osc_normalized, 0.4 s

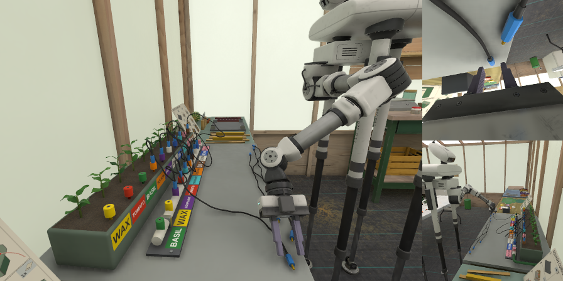R 490 575 31, -6 71 -70, -100 -9 0, 35. Base. Camera 630 975 413, 9 -96 -28, -100 -8 -2

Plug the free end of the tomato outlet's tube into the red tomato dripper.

[-0.002, -0.003, -0.091, 0.000, 0.000, 0.000, 0.54, 0.000, 0.000, 0.000]
